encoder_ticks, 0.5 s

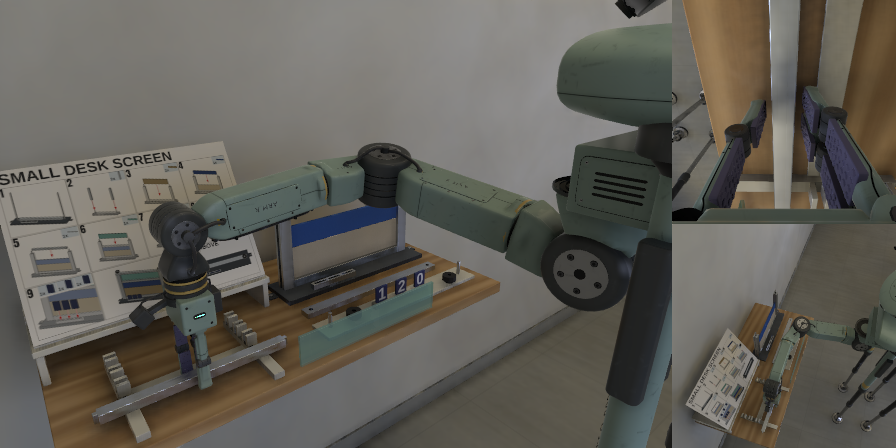R joints -8 102 -97 82 -77 84 -1, 607 447 830, 0 0 -100, 100 1 0, 33. Torso joints 610. Base. Camera -51 633 1310, 77 -54 -34, -59 -81 -3
1951,3212,942,2986,1174,3009,2038,33,610,0,0,2048

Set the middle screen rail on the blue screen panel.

1953,3212,942,2989,1174,3007,2039,0,610,0,0,2048
